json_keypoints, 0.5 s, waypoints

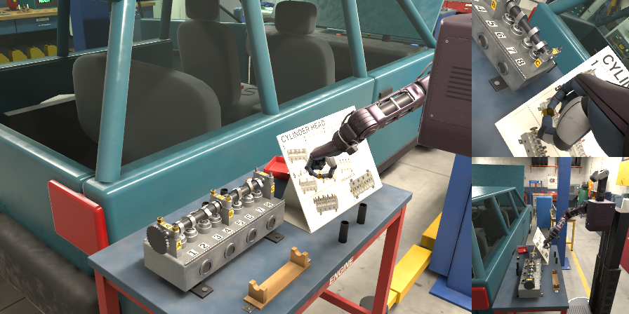R 432 -185 967, 1 0 -100, 96 27 0, 4, tips 14 26 90, 16 48 92, 6 37 56, -8 35 50, -18 34 45. Base. Camera -116 878 1559, 57 -71 -41, -78 -63 2
{"arm": {"points": [431.1, -184.4, 1087.1, 420.4, -188.0, 967.1, 443.1, -181.7, 967.2], "thumb": [14.4, 26.0, 90.1], "index": [15.7, 47.8, 91.7], "middle": [5.7, 36.6, 55.9], "ring": [-7.9, 34.7, 49.9], "little": [-17.8, 33.9, 44.7]}, "base": [0.0, 0.0, 0.000]}

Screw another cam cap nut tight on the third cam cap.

{"arm": {"points": [518.1, -108.5, 1127.7, 511.6, -116.5, 1007.7, 525.2, -101.2, 1007.7], "thumb": [14.5, 27.8, 89.4], "index": [16.3, 43.9, 89.6], "middle": [5.7, 36.6, 55.8], "ring": [-8.0, 34.8, 49.8], "little": [-17.6, 33.9, 44.6]}, "base": [0.1, 0.0, 0.000]}
